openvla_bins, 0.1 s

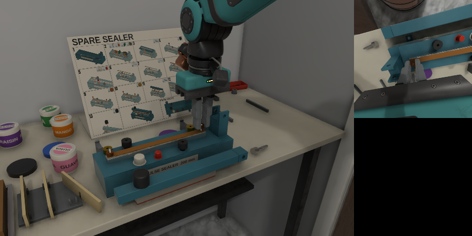R 56 9 636, 0 89 45, -87 22 -43, 13. Camera 379, 0 -89 -45

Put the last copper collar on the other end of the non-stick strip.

128 130 129 128 128 128 0
